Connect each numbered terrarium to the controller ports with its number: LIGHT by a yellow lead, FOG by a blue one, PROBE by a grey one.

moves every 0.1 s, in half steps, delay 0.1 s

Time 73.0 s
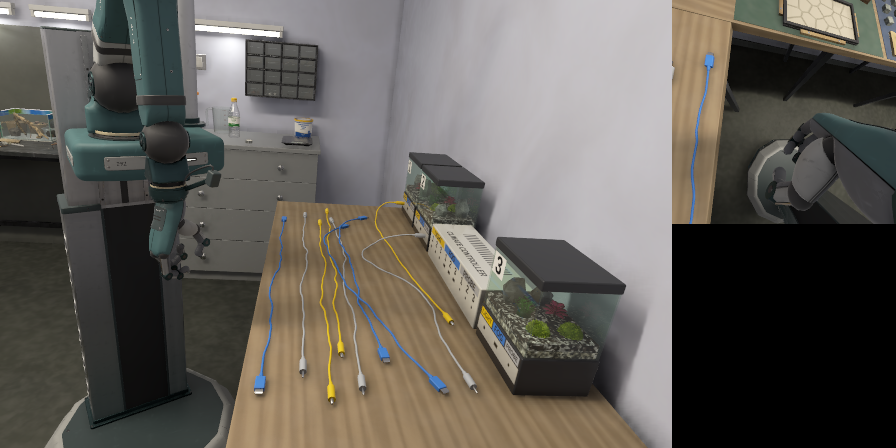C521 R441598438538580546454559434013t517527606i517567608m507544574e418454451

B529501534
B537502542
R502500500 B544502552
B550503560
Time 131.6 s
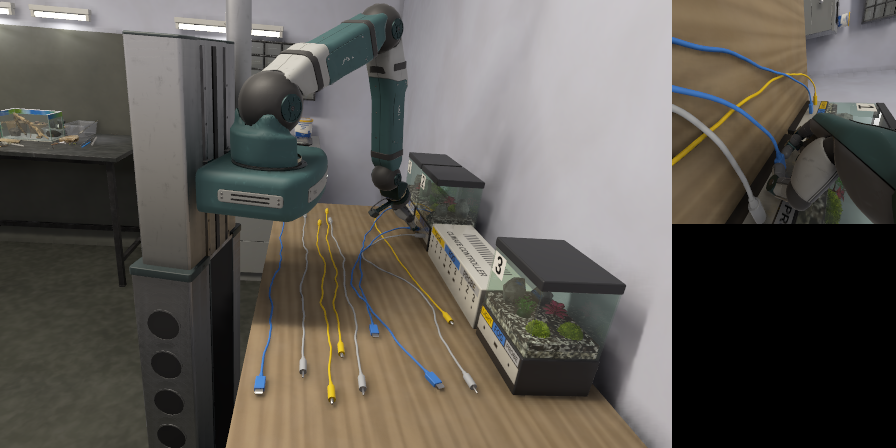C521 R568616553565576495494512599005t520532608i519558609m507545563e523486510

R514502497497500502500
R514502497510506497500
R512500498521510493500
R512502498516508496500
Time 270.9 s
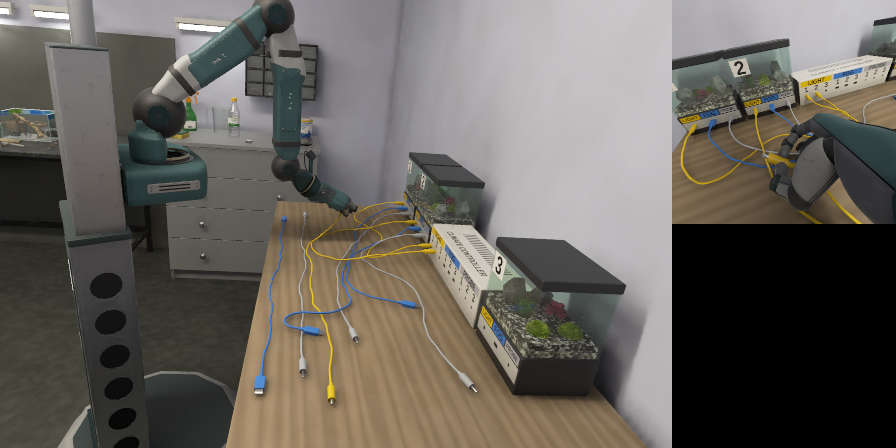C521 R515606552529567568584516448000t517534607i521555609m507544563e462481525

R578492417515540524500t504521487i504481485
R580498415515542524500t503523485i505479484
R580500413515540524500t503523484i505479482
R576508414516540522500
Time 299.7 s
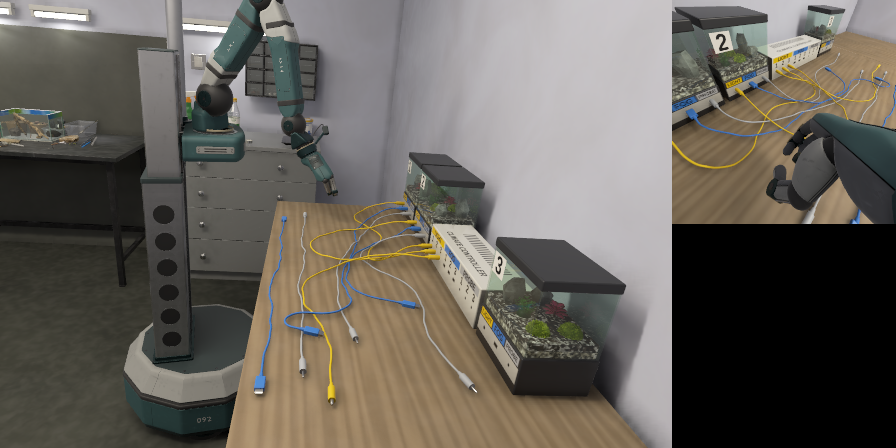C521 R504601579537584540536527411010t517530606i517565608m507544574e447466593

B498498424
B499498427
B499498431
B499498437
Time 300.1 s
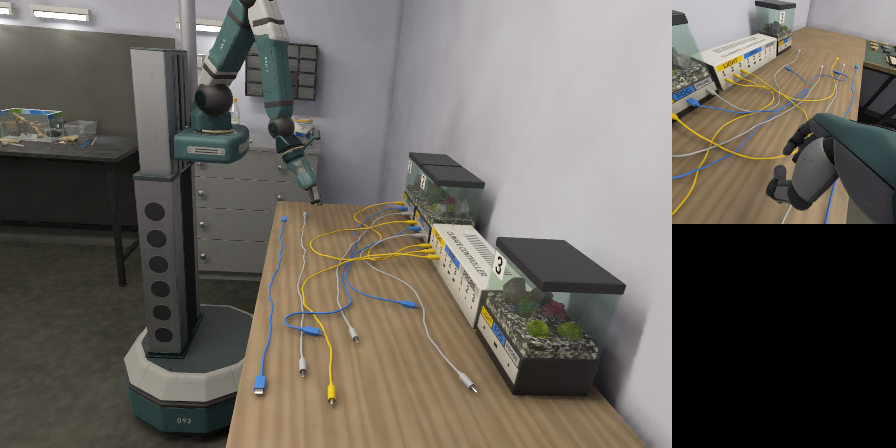C521 R494601555545584531515527405010t517530606i517565608m507544574e443466581

B499498442
R498500501 B499498447
B499498453
B499498459
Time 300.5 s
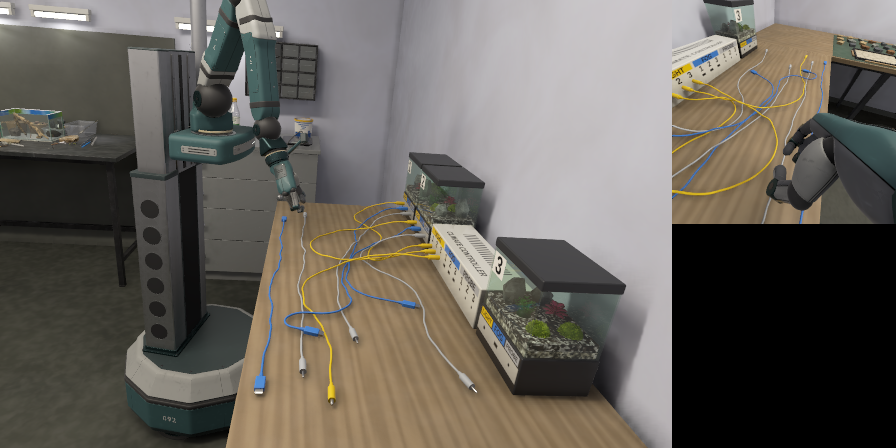C521 R484601538550584523498527404010t517530606i517565608m507544574e437466572

R500500500 B499498466
B499498473
R501500502 B500498480
B500498487
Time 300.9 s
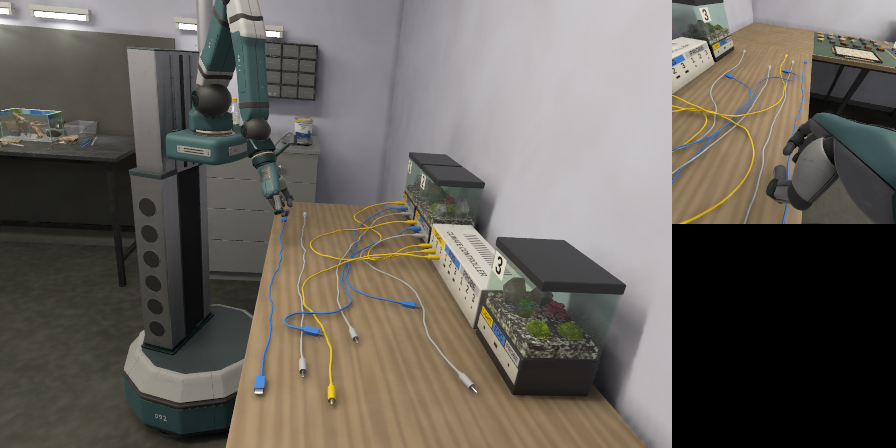C521 R476601528552584517488527405010t517530606i517565608m507544574e434466568

hold
hold
hold
hold
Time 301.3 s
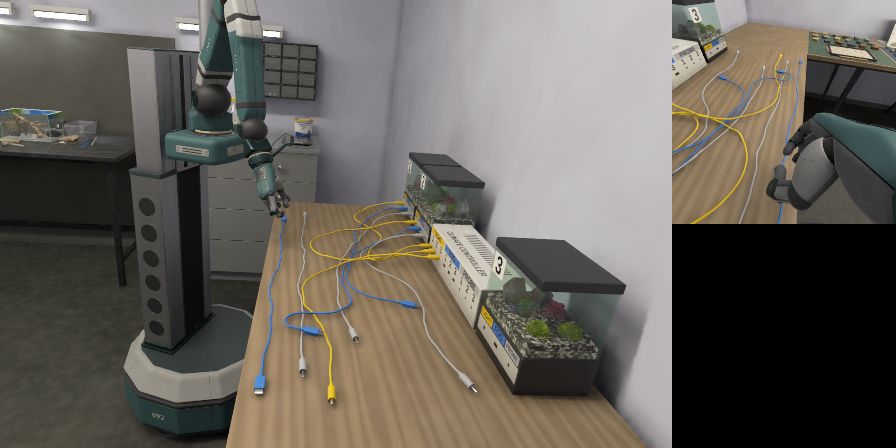C521 R474601527552584516486527405010t517530606i517565608m507544574e433466567

R511502489499500498500t500495500i500504500 B500500500
R528506474496498498500
R550512454494496495500
R569518436492496493500
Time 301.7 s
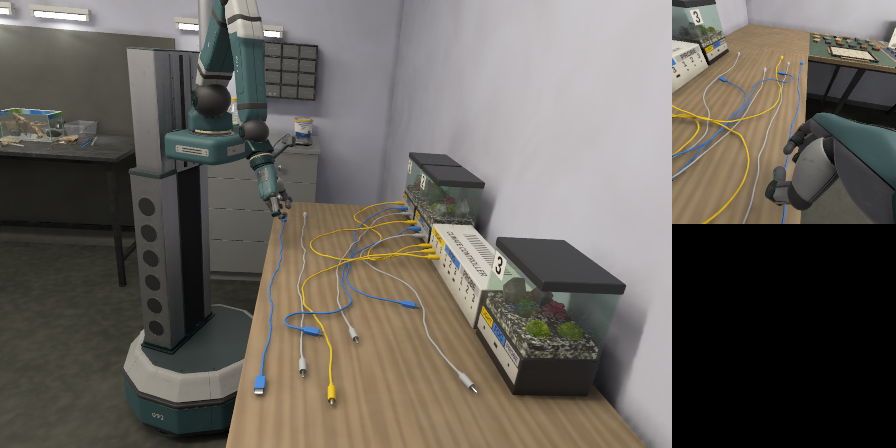C521 R477601524553583515487526404014t517527606i517568608m507544574e434468565

R580520423491496492500
R584516419488496491500
R587512417487498490500
R588508414489498489500
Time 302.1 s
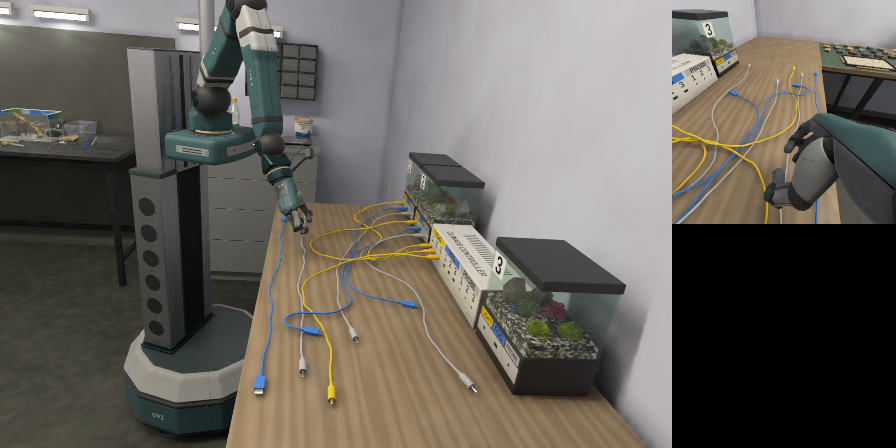C521 R493605509557581512491520403016t517525606i517569608m507544574e442477557

R588504414487498490500
R588502414487498490500
R588504414489498489500
R586508415489498489500
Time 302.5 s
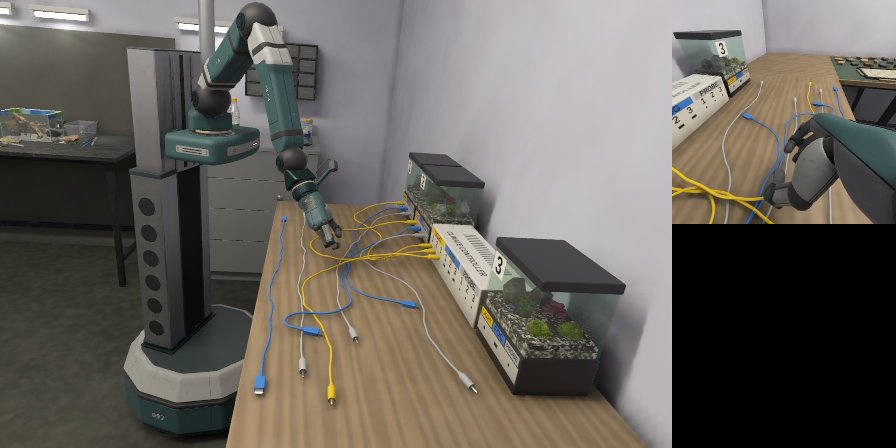C521 R513606491562578506494513401016t517525606i517569608m507544574e450488550

R585518417487498490500
R581530419489498489500
R577540423489500489500
R567542430490500490500
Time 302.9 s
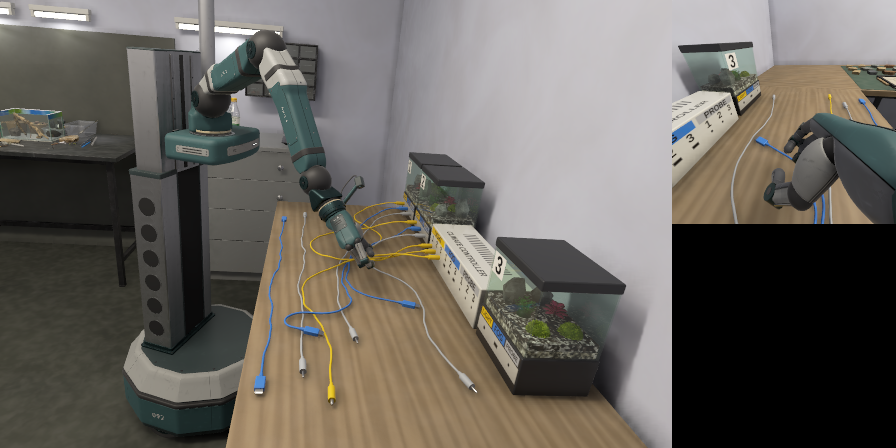C521 R532610474568574502496505400016t517525606i517569608m507544574e458504544

R548532448492500493500
R530520467495500496500
R514508482
R504504492
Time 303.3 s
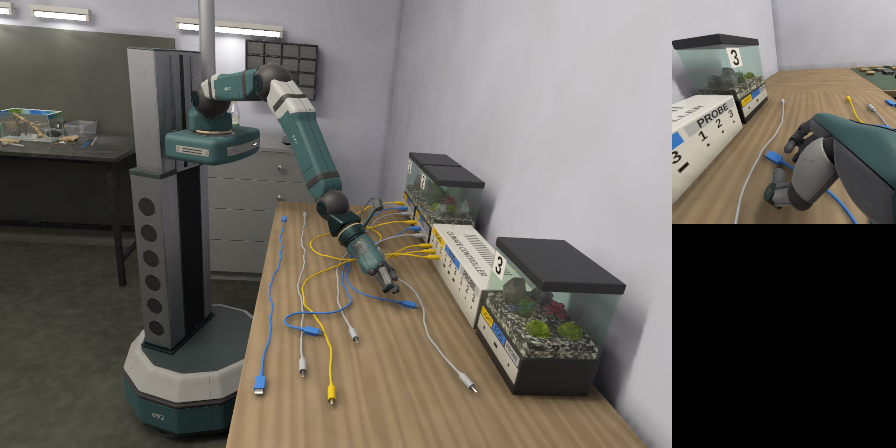C521 R544617463571570498497501400016t517525606i517569608m507544574e462522540

R499502496499500498500
hold
hold
hold
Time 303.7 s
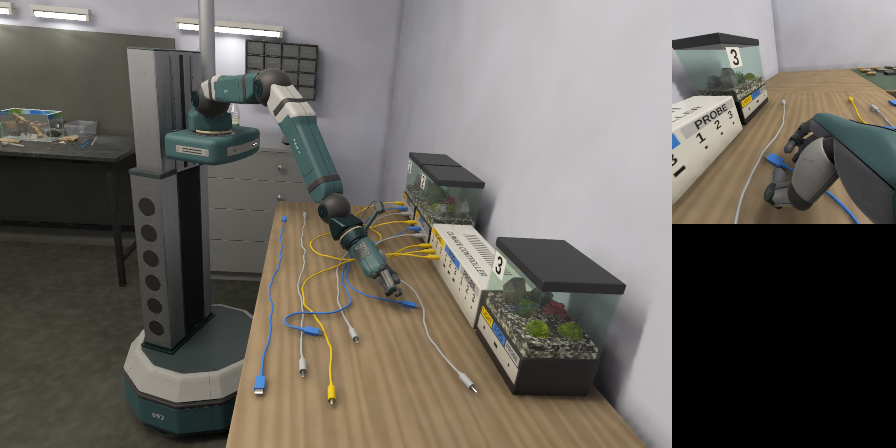C521 R544617461572570498497500400016t517525606i517569608m507544574e462523540

R511506489
R520514477
R522522476
R515524481
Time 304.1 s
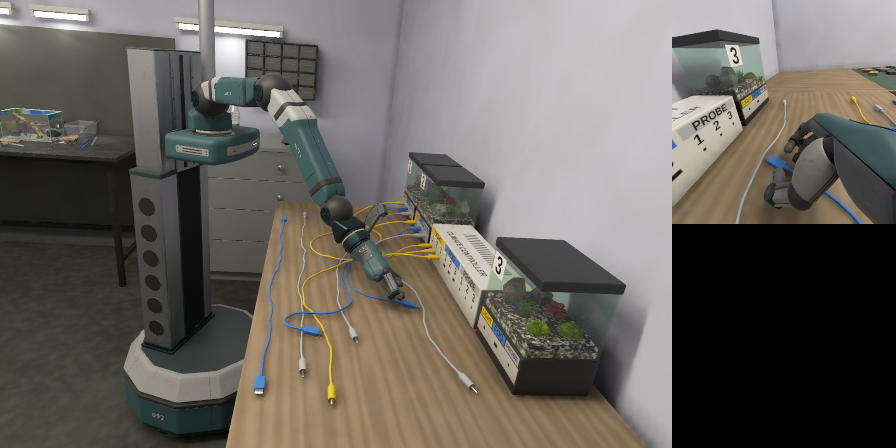C521 R546619459572570498497500400016t517525606i517569608m507544574e462528539

R509522488
R504522495
R499518498
R499514498
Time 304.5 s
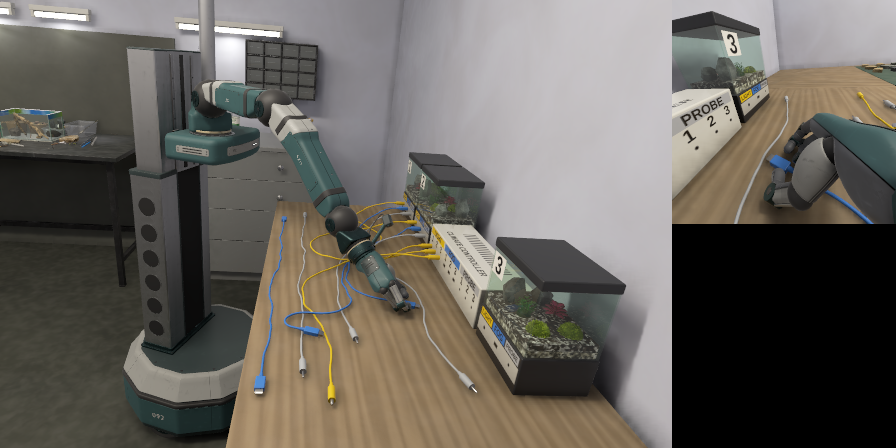C521 R549624456571570498497500400016t517525606i517569608m507544574e463536539

hold
R498506501i499500500
hold
Rt499501500m499500500
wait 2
Rt500505500i501495500
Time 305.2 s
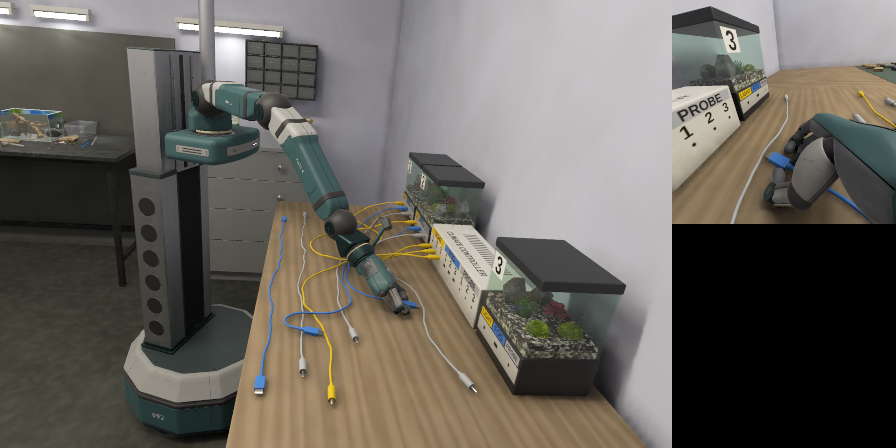C521 R549625456572570497497499400016t518525606i517568607m506544574e463538539

Ri500495500
hold
Ri500495500
Rt499502500
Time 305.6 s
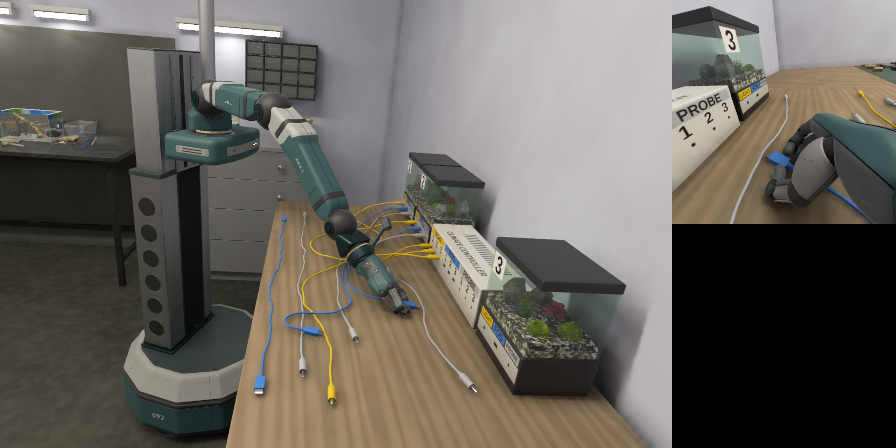C521 R549625456572570497497499400010t518529606i518565607m506543574e463538539

Rt499497500i500495500
Ri500495500
R501506502
Ri500495500
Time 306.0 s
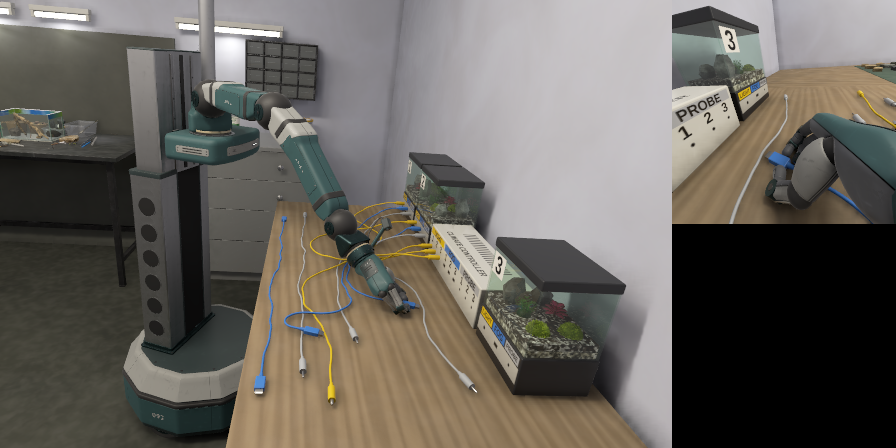C521 R549625456572570497497499400008t518528606i518560607m506543574e463538539

Ri501495501
Ri500498501
Rt500509498i501493496m501500499
Rt502518492i503486489m501500497
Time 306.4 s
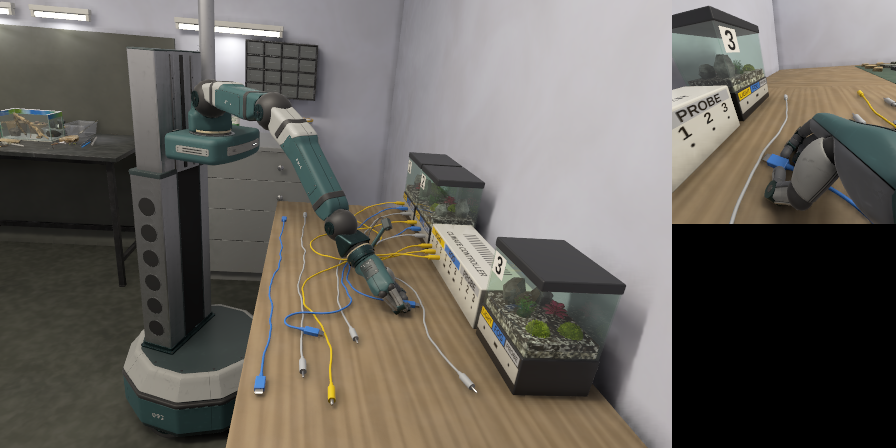C521 R549625456572570497497500400008t518527606i519557608m506543574e463538539

Rt503525487i505480484
Rm500500497
Rt503524486i506477483m500500497
Rm500500497
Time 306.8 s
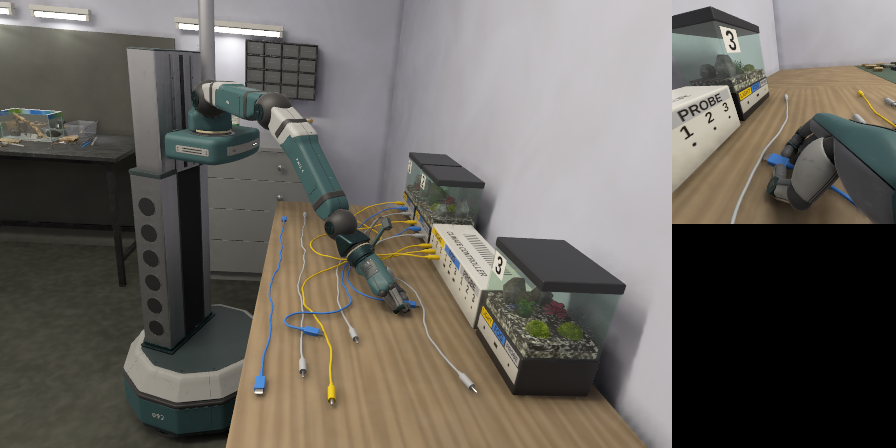C521 R549625456572570498497499400005t518531607i518558608m507543571e463538539

Rm500500497
hold
R500502500t502523484m500500497
R501492502
R505478509
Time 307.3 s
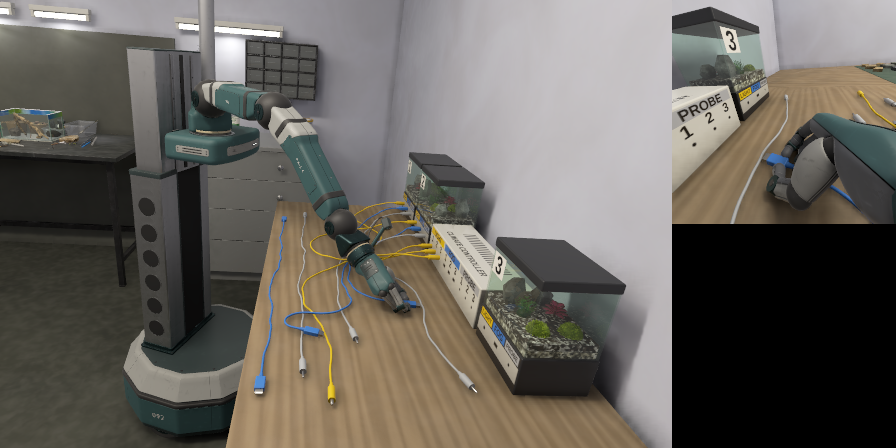C521 R549625456572570498497499400004t519532607i518558609m507544567e463537539

R512460521502498499500t501521485m500500497
R520452542503496500500t501517488i505480485
R532448564507492502500t500513491i504483489m500500497
R540458581507490502500t499509493i503486491m500501498
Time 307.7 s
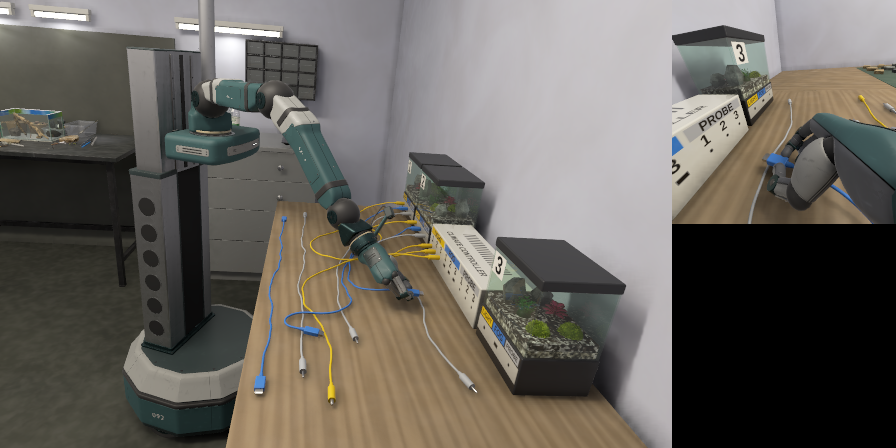C521 R551618461572569500499501400004t519532607i518558609m507544564e464529540

R544474590507490502500t500512492i504484490
R544498590508490504500t499510493i503486491m500502500
R543520585508490504500
R536528573507490502500
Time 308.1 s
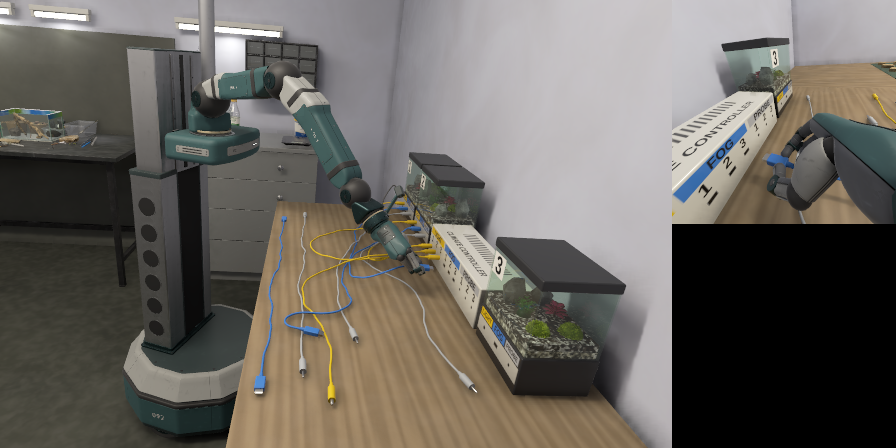C521 R559612479570571509506506400004t519532607i518558609m507545562e468518547

R526522553
R516512531503496500500
R508506514
hold
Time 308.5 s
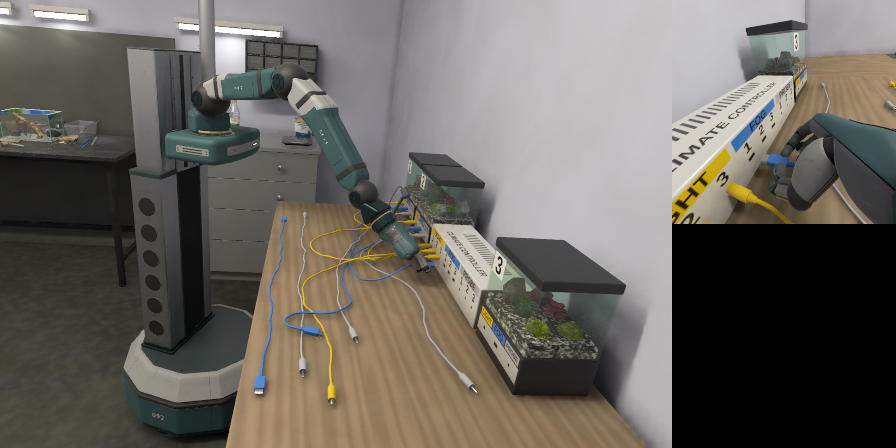C521 R565617491569571515511510401005t518532607i519558609m507546562e472520551

hold
hold
R507502502496500495500
R512506503494500489500
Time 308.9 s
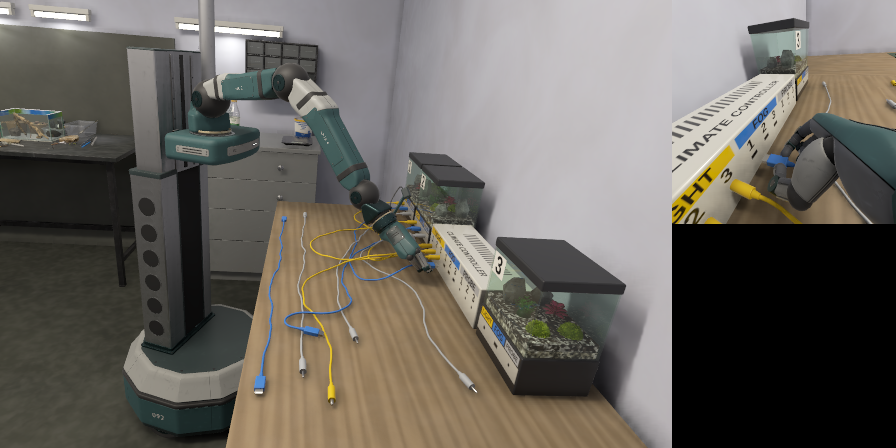C521 R565617491569571515511510401005t518532607i519558609m507546562e472520551

R515506503495498491500
R515502503498498497500
R514498502t501512494i503485492m500499500
R511500501
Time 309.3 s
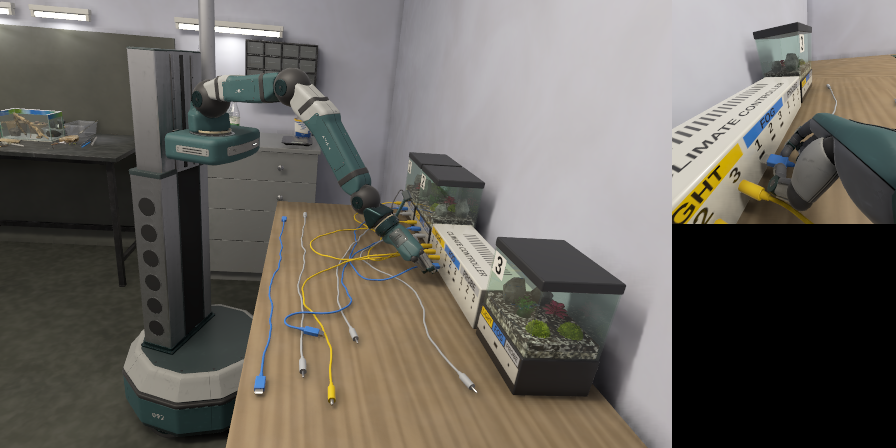C521 R568618492572568513512506401005t518532607i519558609m507546562e473523552

R510500500
R513500500500498500500t502514492i504483490
R516500501t502517490i504480487
R513500500t503519488i505478485
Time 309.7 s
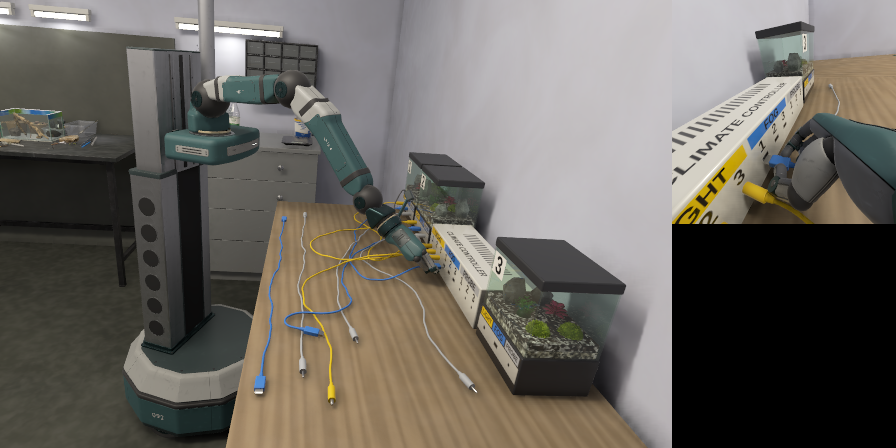C521 R570618492572568514513506401004t517532607i518558610m507545562e473524552

Rt503521486i505477483
Rt504523485i506475481
Rt504524484i506474480
hold
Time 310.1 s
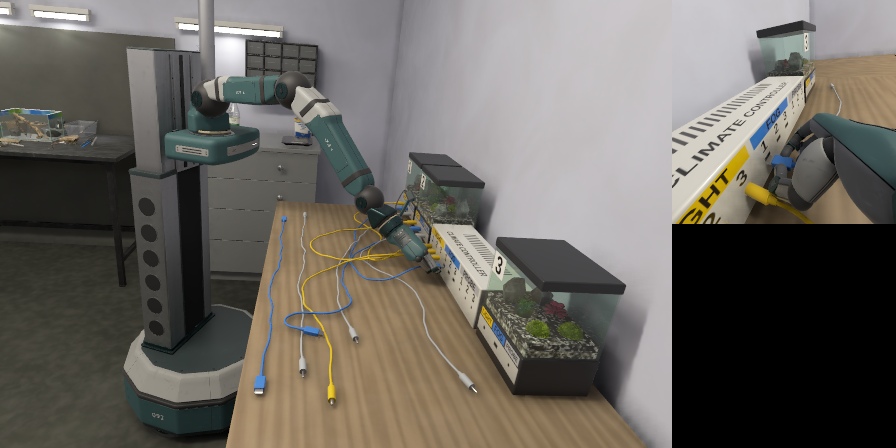C521 R571618492572568514513507401004t517532607i518558609m507545562e474525552

hold
hold
hold
R499500498
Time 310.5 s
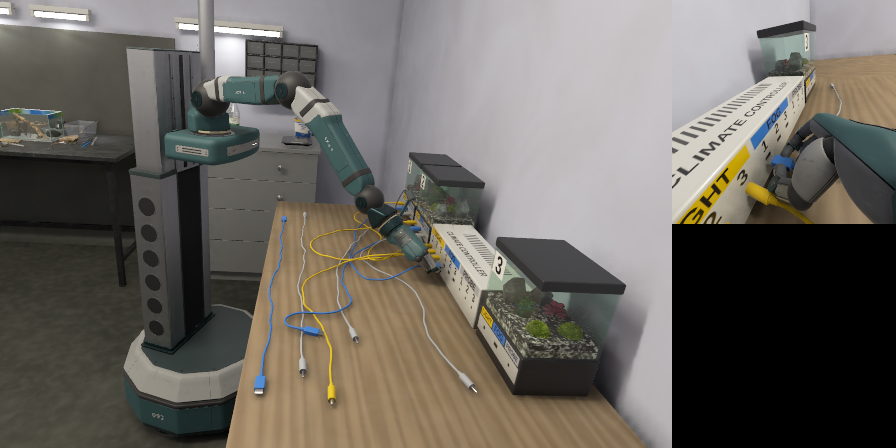C521 R571618492572568514513507401004t517532608i518558609m507545562e474525552

R492500499500502500500
R488500497
R486500498t502523484i506476482
Rt502520487i505479486m500501499
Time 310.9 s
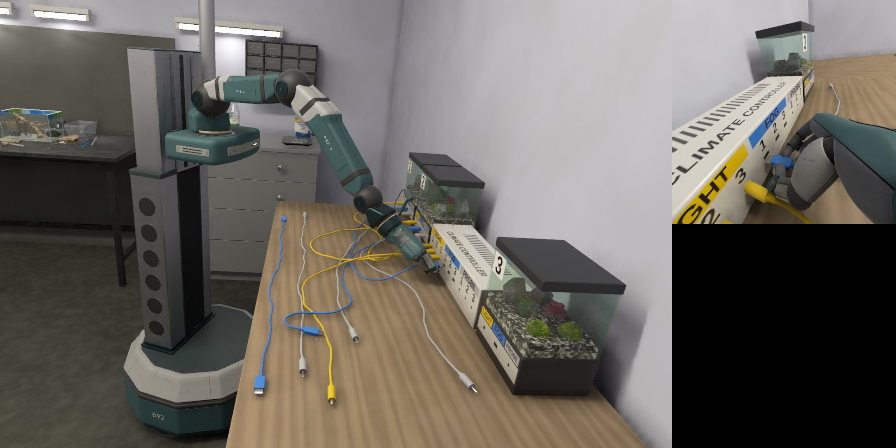C521 R570618492572568514513507401004t519532608i518558609m507545562e473523552

R496500498t501516490i504482489m500501498
Rt500512492i503486491m500501499
R499500498
Rm500500501
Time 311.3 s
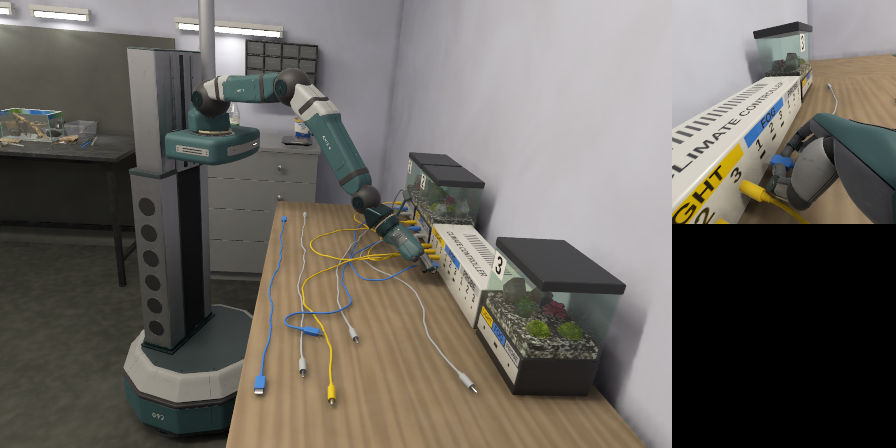C521 R568618492572568513512506401005t519532608i518558609m507546561e473523552

R501500502
hold
hold
hold
hold
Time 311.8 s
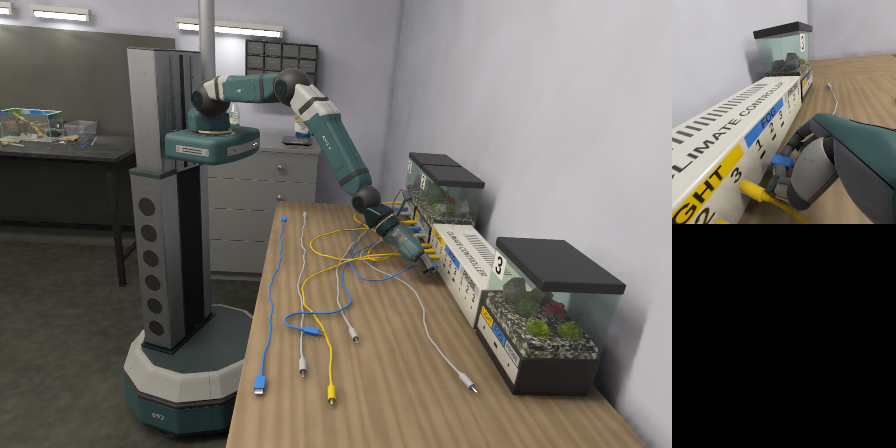C521 R568618492572568514512507401005t518532607i519558609m507546562e473523552

R500498497496500498500
R502496496494498495500
R503498498
R504500499
R507500499
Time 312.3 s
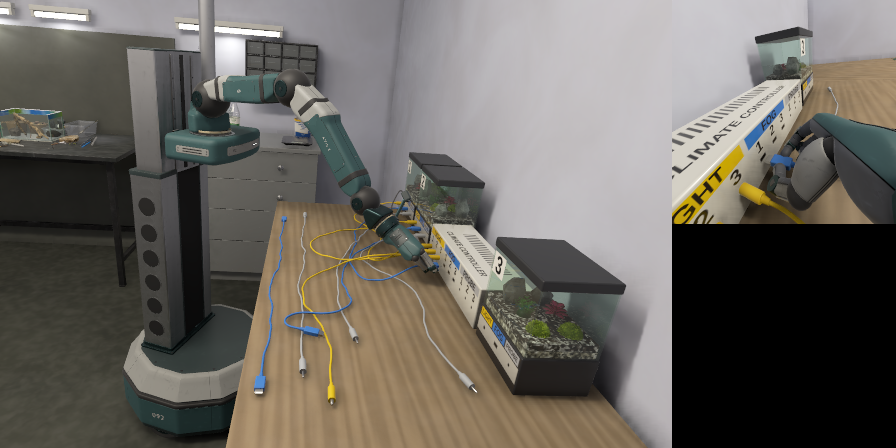C521 R569617491573567512513503401005t518532607i519558609m507546562e473523552

R510500500
R511498501500498500500
R511498501
R510498500
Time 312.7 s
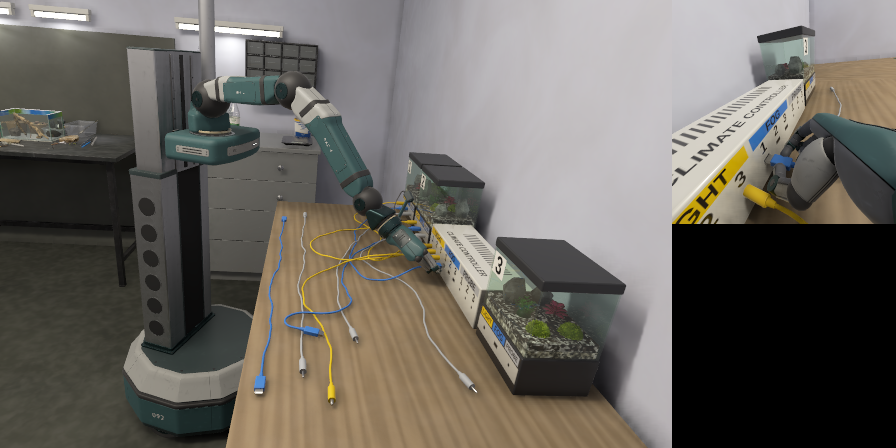C521 R571618491573567512514503401005t518532607i519558609m507546562e474525552

Rt501514491i503483490m500499501
R507500499t502517490i504481488
Rt502519488i504478486
Rt503521486i505477484
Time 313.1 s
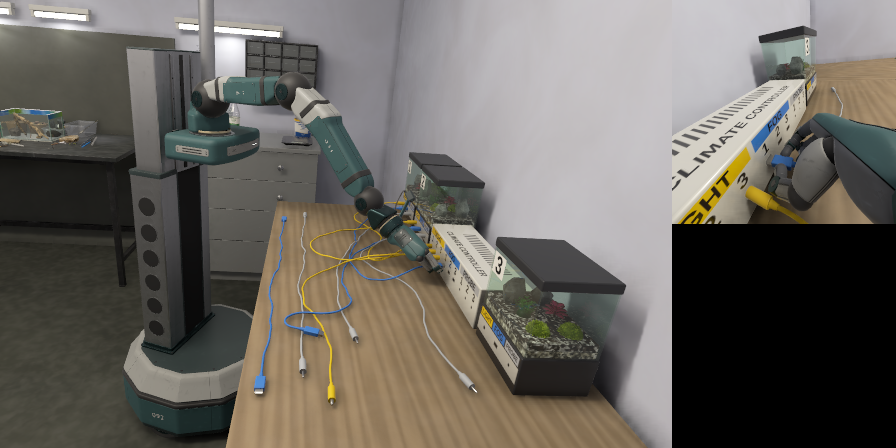C521 R571617491573567513514503401004t517532607i518558609m507545562e474525552

Rt504523484i506475481
Rt504524483i506474480
R507500499494498499500
R508500501490496497500
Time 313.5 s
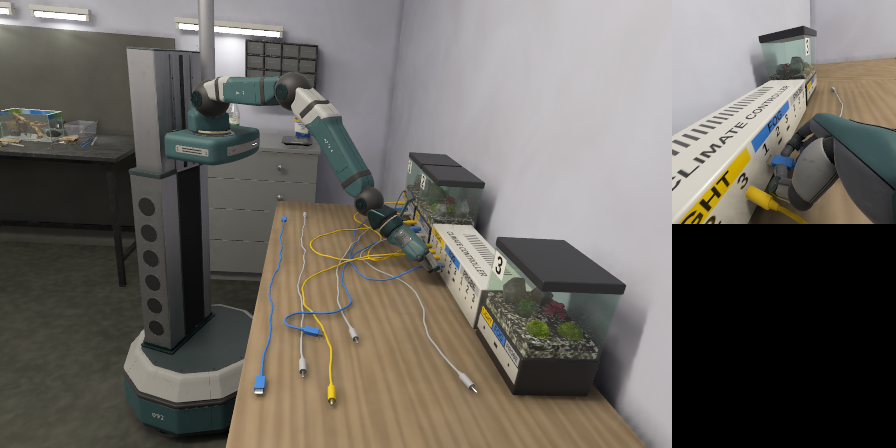C521 R571617491573567513514503401004t517533607i518558609m507545563e474525552

R508500501490496497500
R510500503493496498500
R510500503503500500500
R511500504514504505500
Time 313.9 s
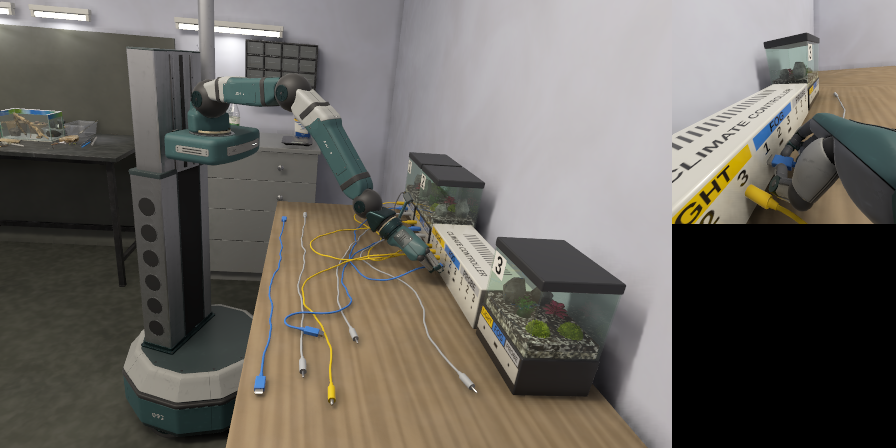C521 R572617491574566511516497401004t517533607i518559610m507545563e474526552

R512500506518506506500
R513502507519506508500
R512500506510502503500
R514500505497498500500
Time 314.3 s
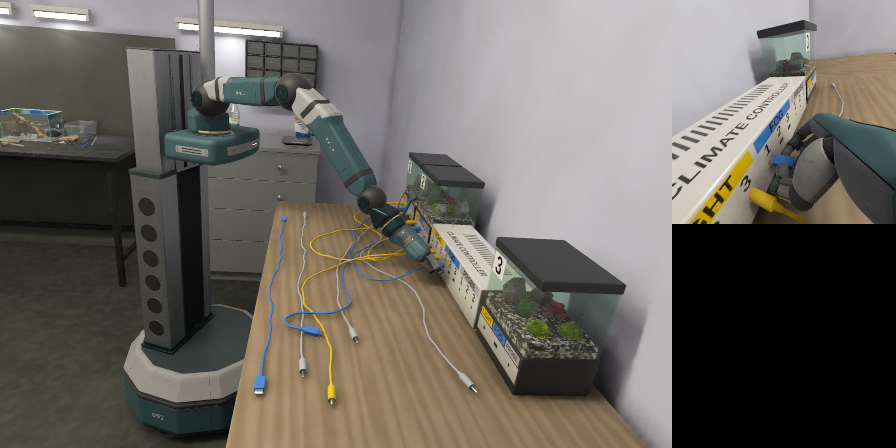C521 R572617492572568515512509401003t515534606i518559610m507545563e474526552

R515500503486492495500
R517500502479490493500
R517500502489494496500
R518498504503500500500
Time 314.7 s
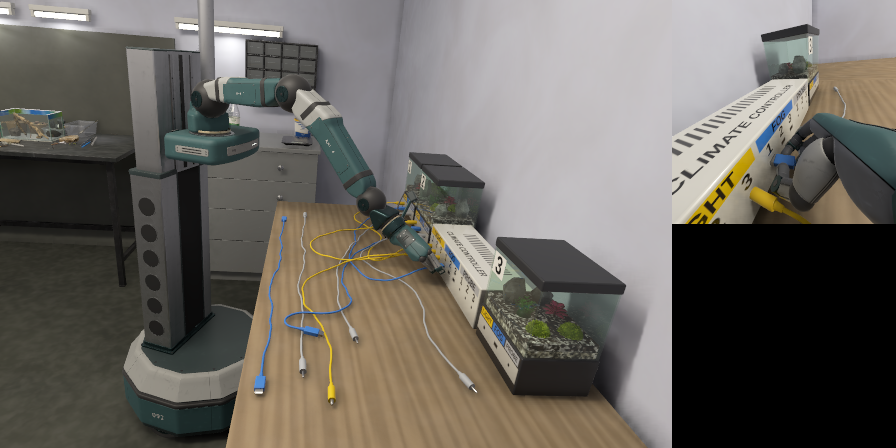C521 R573618492573567513515502401003t515534606i518559610m507545563e474527552

R512498503t505522486
R507498502501500502500
R505498504500500500500
hold
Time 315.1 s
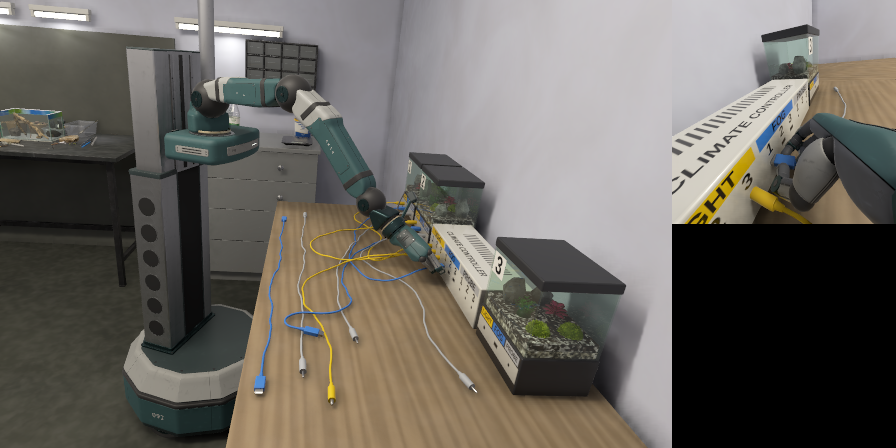C521 R573618492573567513515503401003t515535606i518559610m507545563e474527552

hold
R501500502t504517490i505478485
R496500501500500500500t502506497i502491496
R496500501t500499500i500501500
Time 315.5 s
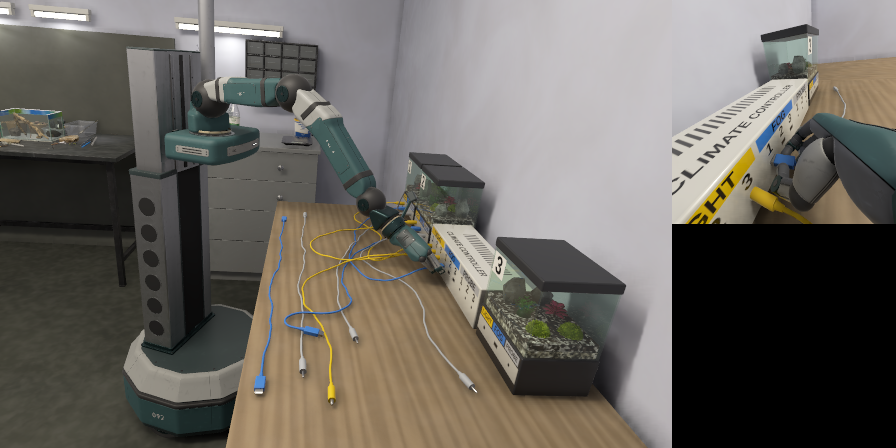C521 R573618492573567513514504401003t515534606i518559611m507545563e474526552

R496500501500500500500t499497500i499503500
R488502501t499495500i499505499
R481504502500502500500t500493501i499506498m500499505
R476502501t502492502i500504497m500499506
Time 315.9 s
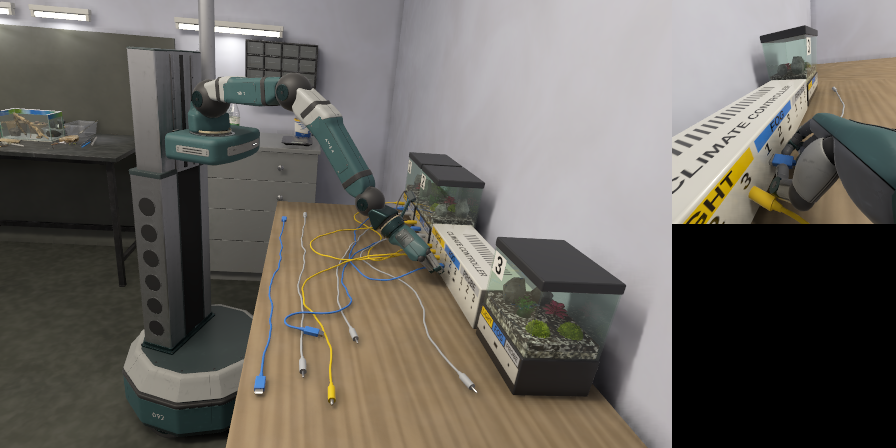C521 R572617492574567513514503401006t515533606i517563611m507545563e474525552

R478500502500502500500t502493501i500502497m500500506
R487502503t502495501i500499499m500500506
R495502504i500498500m500500506
Rt501500500
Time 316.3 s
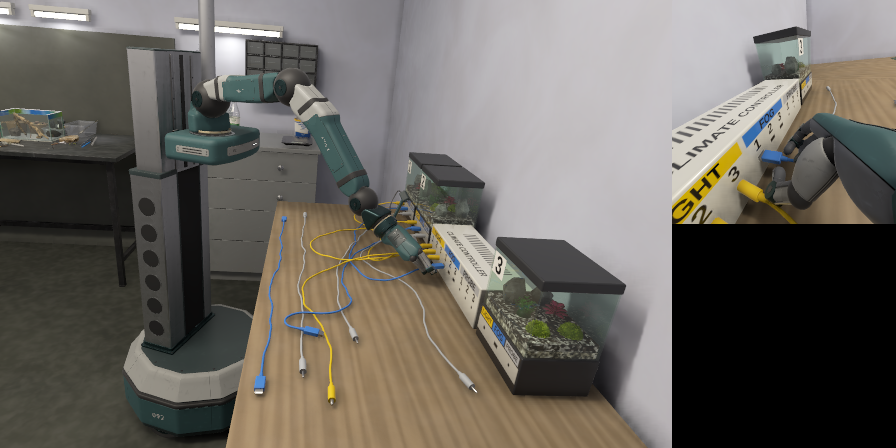C521 R568618492574566512513504401013t518527606i517566607m507544569e473523552

Rm499500504
Rt500501500i500499500
Rt499503500i501495500
Rt499503500m500501500
Rt499504500i500499500m500501500
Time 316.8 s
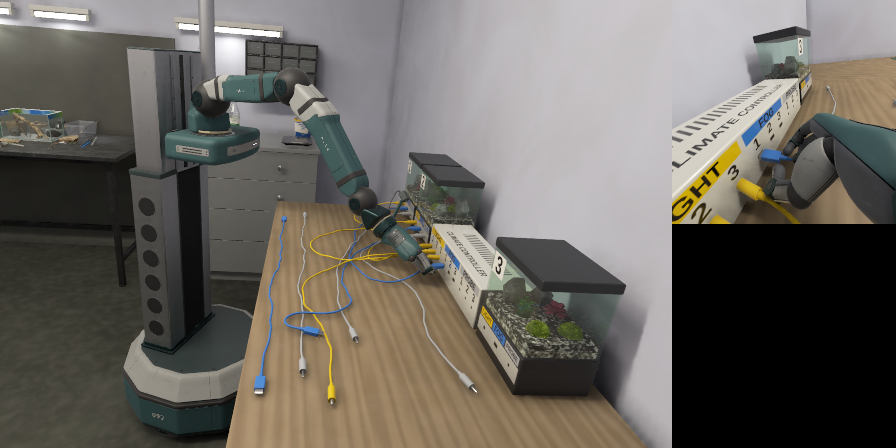C521 R567618492574567512513504401010t519529606i518564608m506543575e473522552

hold
Rt500503500
hold
Rt500499500i501497499
Rt500502498i501493497m500500498
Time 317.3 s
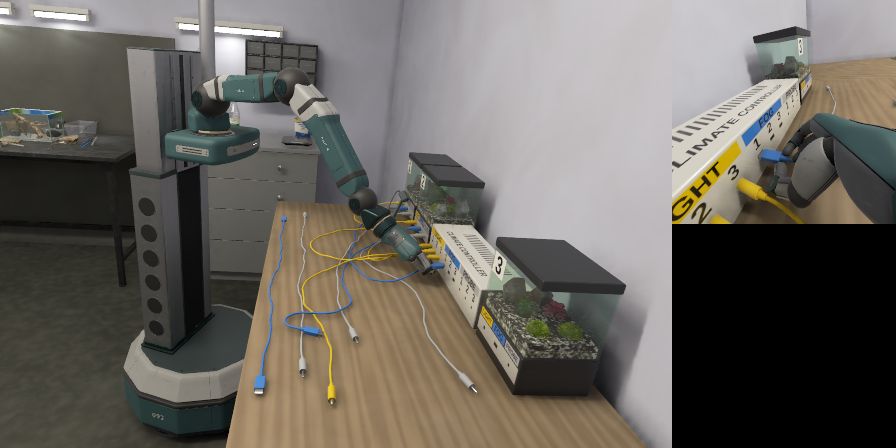C521 R567618492574566512513504401005t518534606i518563608m506544574e473522552

Rt501506496i502489495m500500497
Rt501510495i502488494m500500497
Ri502489495m500500497
Rm500500497
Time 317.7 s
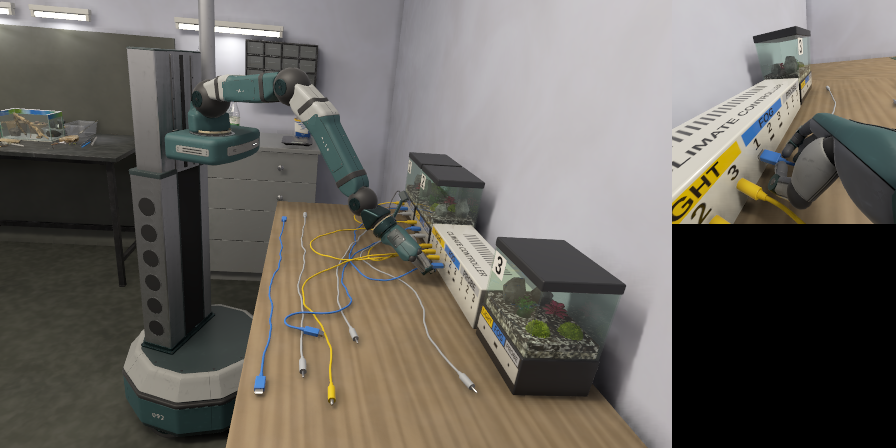C521 R567618492574567512513504401003t518534605i518560607m506544571e473522552

Rm500500497
Rt501510495m500500497
Rm500500497
hold
Rm500500497
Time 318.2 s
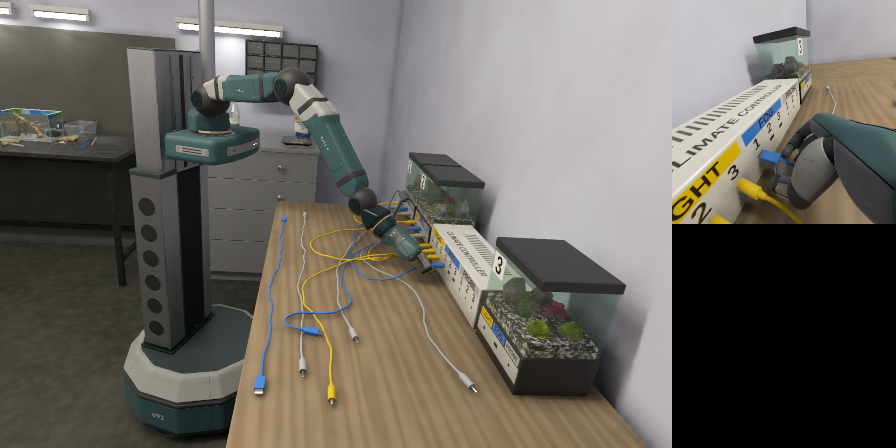C521 R567618492574566512513504401002t518535606i518560608m506544567e473522552

hold
R503500500
R504500499m500501498
hold
R507500499
R510500500
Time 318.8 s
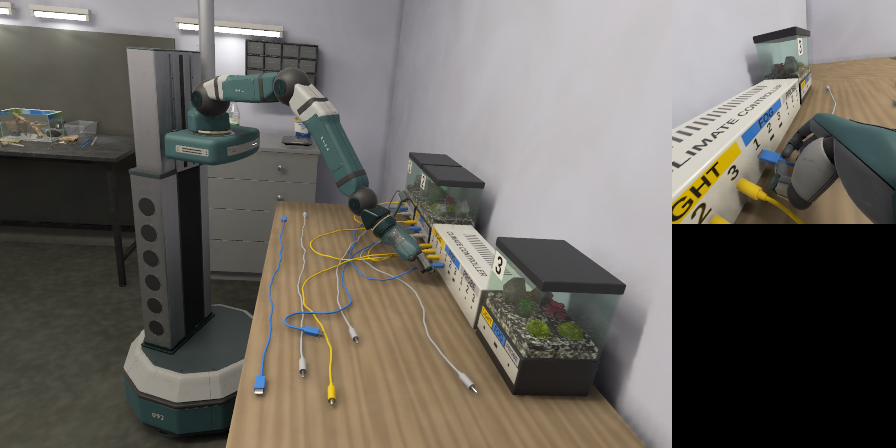C521 R567618492574566512513504401003t518535606i518560608m506545563e473522552

R513498500500498500500
R516498501
R513500500
R510500500
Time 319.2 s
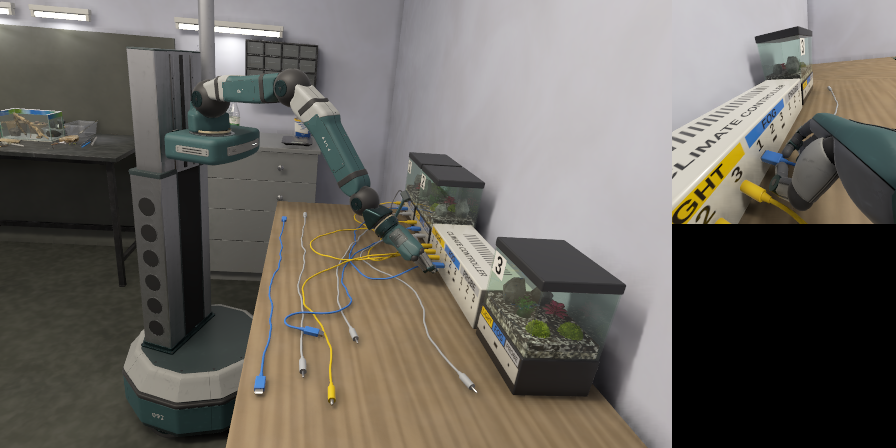C521 R569618492574566512513504401004t517534606i518560608m506545563e473523552

R512500499
R513500500
hold
R504500499
R500500500
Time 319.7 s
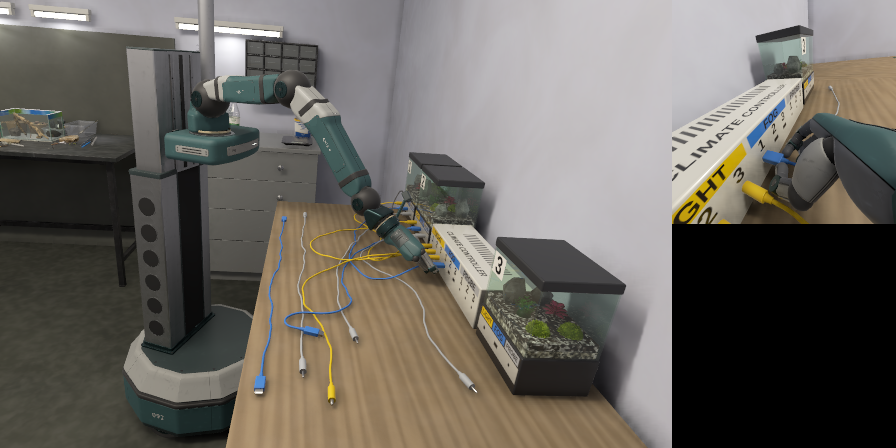C521 R569618492574566513513504401004t517534606i518560608m506545563e473524552

R497500500
hold
R500500500
hold
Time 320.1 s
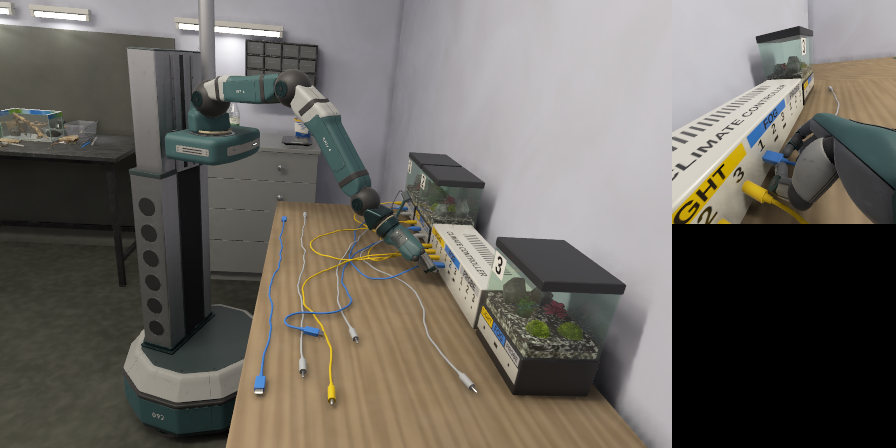C521 R569618492574566512513504401004t517534606i518560608m506545563e473523552

Rt502508496i501492496
R500500500500500500500t501503499i501497499
R498500501t500499500i500501500
R497500500t500497500i500503500
R496498498t499494500i499505500
R498498497t500495500i499506500m500499505
R496496495m500499506
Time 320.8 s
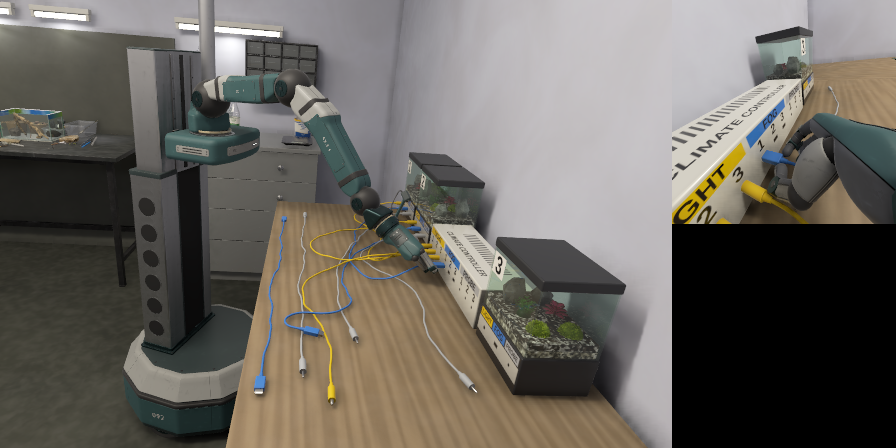C521 R569618492574566512513504401008t517531606i518562608m506545563e473523552

R493492498500502500500t501498501i500502500m500500506
R489486499m500500506
R478474497500502500500m500500505
R465464494500504500500m500499505
